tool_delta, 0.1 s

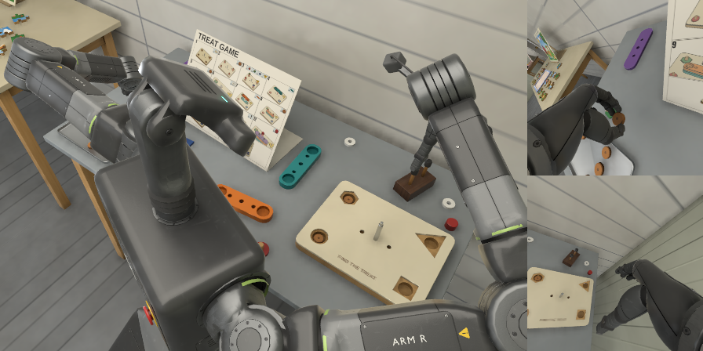R 320 551 530, 0 100 0, 85 0 52, 96, tips 15 -12 123, 21 106 124, 4 106 125, -13 107 122, -28 104 102. L -392 919 1103, 0 100 0, 29 0 -96, 23, tips 15 -28 124, 24 -65 125, 6 -66 125, -10 -41 61, -21 -40 55. Base. Camera 1010, 1 76 65, 100 -1 0

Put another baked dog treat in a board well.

R500500500500500500500 L552514500501500521485t500496500i500502500m500502500r500500500l500500500 B500500500
